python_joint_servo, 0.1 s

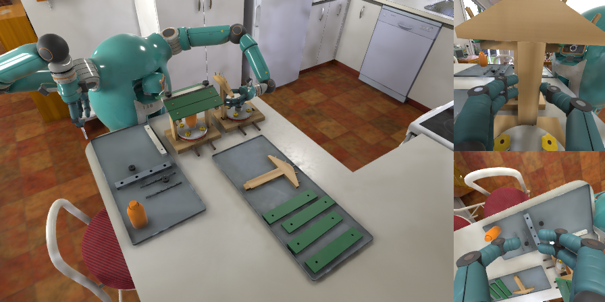R joints 148 102 -105 104 -61 112 70, 339 -400 317, 0 -1 -100, -79 61 -1, 24, tips 0 -21 129, 12 20 130, -12 20 131. L joints 96 67 -119 76 20 94 140, 421 193 130, -39 -92 -2, -92 39 0, 31, tips 0 24 145, 12 -24 146, -12 -24 146. Torso joints 471. Base. Camera 1149 -666 874, -47 55 -69, 77 64 0
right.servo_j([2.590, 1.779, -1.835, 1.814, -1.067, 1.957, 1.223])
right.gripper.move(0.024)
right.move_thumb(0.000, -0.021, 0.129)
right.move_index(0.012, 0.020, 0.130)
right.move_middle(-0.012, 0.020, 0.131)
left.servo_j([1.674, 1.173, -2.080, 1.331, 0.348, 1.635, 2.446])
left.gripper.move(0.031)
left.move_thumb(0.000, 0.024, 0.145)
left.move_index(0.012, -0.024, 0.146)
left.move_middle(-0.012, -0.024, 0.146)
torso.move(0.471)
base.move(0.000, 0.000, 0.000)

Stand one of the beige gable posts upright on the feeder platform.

right.servo_j([2.590, 1.777, -1.835, 1.812, -1.067, 1.956, 1.222])
left.servo_j([1.664, 1.166, -2.080, 1.322, 0.347, 1.636, 2.442])
left.gripper.move(0.016)
left.move_thumb(0.000, -0.005, 0.132)
left.move_index(0.012, 0.003, 0.134)
left.move_middle(-0.012, 0.000, 0.138)
